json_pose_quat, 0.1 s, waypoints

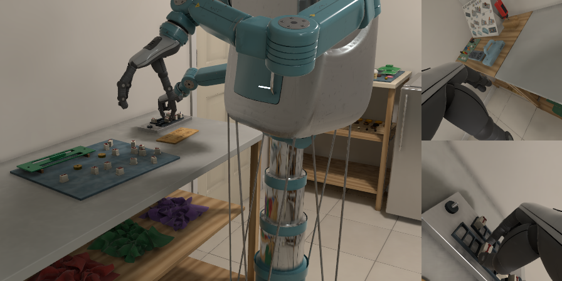R 33 -696 892, -9 -22 -97, 44 -88 16, 6, tips 14 33 124, 15 62 125, 7 45 63. L 470 56 1169, 0 0 -100, -100 0 0, 96, tips 15 12 123, 21 -106 124, 4 -106 125. Base. Camera 915 1009 1406, -51 -80 -31, -84 54 0
{"right": {"position": [0.033, -0.696, 0.892], "rotation": [0.099, 0.967, 0.222, -0.070], "gripper": 0.006, "thumb": [0.014, 0.033, 0.124], "index": [0.015, 0.062, 0.125], "middle": [0.007, 0.045, 0.063]}, "left": {"position": [0.470, 0.056, 1.169], "rotation": [0.000, 0.707, -0.707, 0.000], "gripper": 0.096, "thumb": [0.015, 0.012, 0.123], "index": [0.021, -0.106, 0.124], "middle": [0.004, -0.106, 0.125]}, "base": [0.000, 0.000, 0.000]}

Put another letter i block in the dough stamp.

{"right": {"position": [0.028, -0.702, 0.886], "rotation": [0.022, 0.975, 0.222, 0.000], "gripper": 0.000, "thumb": [0.017, 0.043, 0.120], "index": [0.017, 0.050, 0.121]}}
